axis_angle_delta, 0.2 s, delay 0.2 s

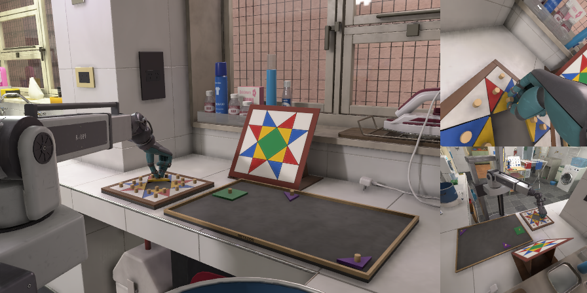R 749 161 907, 0 0 -100, 98 -21 0, 4, tips 14 40 122, 23 63 122, 6 56 123, -8 30 70, -17 31 63. Base. Camera -388 -659 1307, 87 44 -21, 44 -90 -3

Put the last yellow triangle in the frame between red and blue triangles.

position: 0.2 0.1 -0.6; rotation: -0.59 -0.08 0.80 0.1; gripper: 0.0; thumb: 0.2 0.3 -0.1; index: -0.1 -0.3 -0.1; middle: 0.0 -0.1 0.0; ring: 0.0 0.0 -0.1; little: 0.1 0.0 0.0
